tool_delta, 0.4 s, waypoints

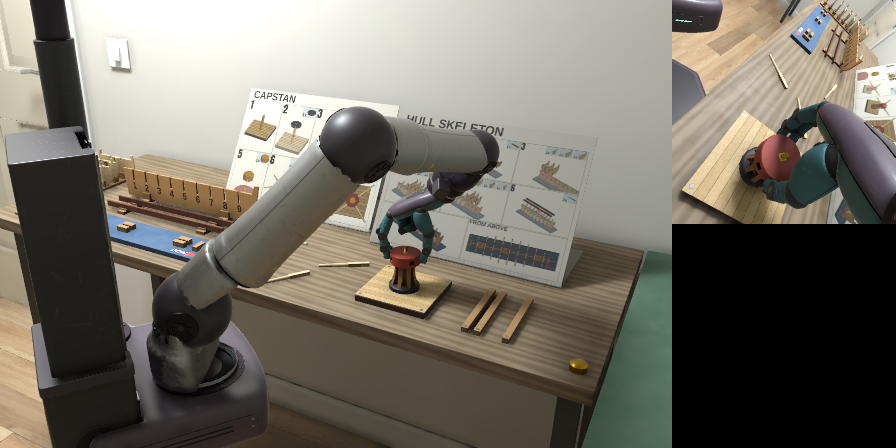R 127 554 1140, -1 100 -2, -90 0 44, 51, tips 15 14 124, 24 80 126, 6 80 125, -10 42 56, -22 42 51. Base. Camera 1439, 0 40 92, 100 1 0

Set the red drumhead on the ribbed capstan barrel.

R500499499500500500505t500497500i500503500m500504500r500500500l501499500 B500500500
